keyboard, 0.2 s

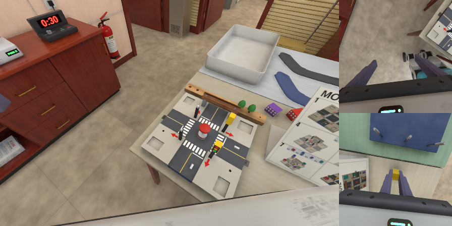R 646 508 -100, 0 100 0, -53 0 -85, 19. L -366 183 152, 0 100 0, 99 0 13, 128. Base. Camera 1346, 0 80 60, 100 0 0

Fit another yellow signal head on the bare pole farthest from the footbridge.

R> a20 r11 w21 e4 x19
